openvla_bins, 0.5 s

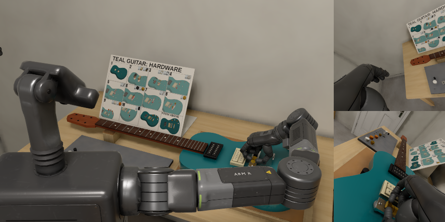R 297 175 1160, -10 85 52, -89 -32 34, 3, tips 18 34 106, 18 58 108, 7 45 63, -10 42 56, -22 42 51. L -518 -151 980, 3 86 51, -1 51 -86, 96, tips 15 12 123, 21 -106 124, 4 -106 125, -13 -107 122, -28 -104 102. Base. Camera 817, -2 -86 -51

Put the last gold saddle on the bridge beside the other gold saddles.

128 131 130 128 128 128 0 128 128 128 128 128 128 128 128 128 128 128 128 128 128 128 128 128 128 128 128 128 255 128 128 128 128 128 128 128 128 128 128 128 128 128 128 128 128 128 128
